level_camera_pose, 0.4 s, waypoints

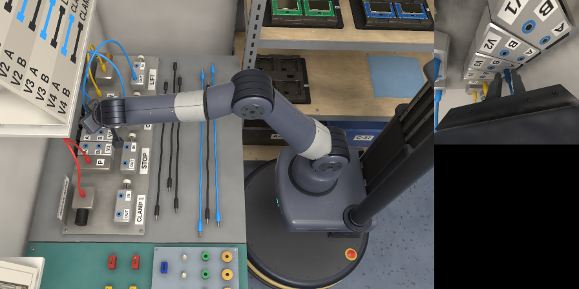R -329 1007 635, -50 76 41, -64 0 -77, 23. Base. Camera 1073, 3 88 48, 100 -4 0
R418752409450576541436500423023 B500500500

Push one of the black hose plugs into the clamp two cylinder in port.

R437744396468592524441500419023
